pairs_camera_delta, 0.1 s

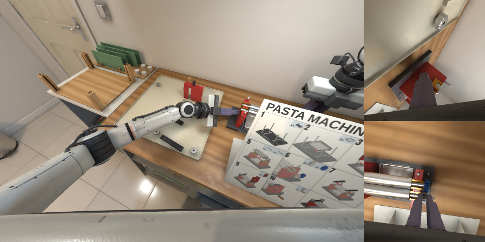R 433 2 476, -1 59 80, 91 34 -24, 11. L 244 -41 584, 91 1 42, 4 -100 -8, 0. Base. Camera 488, 0 -61 -80

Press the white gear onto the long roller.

R: position x=+1 y=+0 z=+0 rotation rx=+0.1 ry=-0.1 rz=+0.3 grip=-11 | L: position x=+0 y=+0 z=+0 | base forward=+0 left=+0 turn_left=+0.0
